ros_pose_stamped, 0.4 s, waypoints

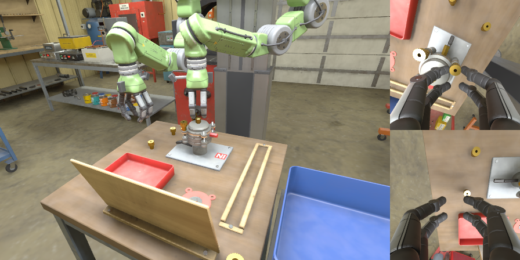R 452 -216 946, 0 0 -100, 0 100 0, 32, tips 18 -24 146, 18 24 147, -18 24 146, -18 -24 146. L 370 -14 956, 0 0 -100, -92 -39 0, 19, tips 19 18 147, 18 -17 147, -18 -16 147, -18 16 146. Base. Camera 975 296 1251, -78 -42 -47, -45 89 -5
right_pose: {position: {x: 0.4518, y: -0.2160, z: 0.9463}, orientation: {x: -0.002, y: 1.000, z: 0.000, w: 0.001}}
right_gripper: {position: 0.0320}
right_thumb: {thumb_x: 0.0181, thumb_y: -0.0238, thumb_z: 0.1462}
right_index: {index_x: 0.0184, index_y: 0.0243, index_z: 0.1466}
right_middle: {middle_x: -0.0184, middle_y: 0.0241, middle_z: 0.1464}
right_ring: {ring_x: -0.0184, ring_y: -0.0238, ring_z: 0.1465}
left_pose: {position: {x: 0.3697, y: -0.0138, z: 0.9563}, orientation: {x: 0.835, y: -0.551, z: 0.001, w: 0.001}}
left_gripper: {position: 0.0188}
left_thumb: {thumb_x: 0.0186, thumb_y: 0.0176, thumb_z: 0.1470}
left_index: {index_x: 0.0184, index_y: -0.0172, index_z: 0.1475}
left_middle: {middle_x: -0.0184, middle_y: -0.0158, middle_z: 0.1465}
left_ring: {ring_x: -0.0184, ring_y: 0.0159, ring_z: 0.1465}
base: {forward: 0.0000, left: 0.0000, turn_left: 0.000}

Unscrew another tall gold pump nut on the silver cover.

right_gripper: {position: 0.0323}
right_index: {index_x: 0.0184, index_y: 0.0250, index_z: 0.1463}
right_middle: {middle_x: -0.0184, middle_y: 0.0242, middle_z: 0.1464}
right_ring: {ring_x: -0.0184, ring_y: -0.0240, ring_z: 0.1465}
left_pose: {position: {x: 0.3611, y: -0.0219, z: 0.9560}, orientation: {x: 0.970, y: -0.244, z: 0.000, w: 0.001}}
left_gripper: {position: 0.0013}
left_thumb: {thumb_x: 0.0186, thumb_y: 0.0015, thumb_z: 0.1390}
left_index: {index_x: 0.0184, index_y: 0.0075, index_z: 0.1347}
left_middle: {middle_x: -0.0184, middle_y: 0.0052, middle_z: 0.1362}
left_ring: {ring_x: -0.0184, ring_y: -0.0048, ring_z: 0.1361}
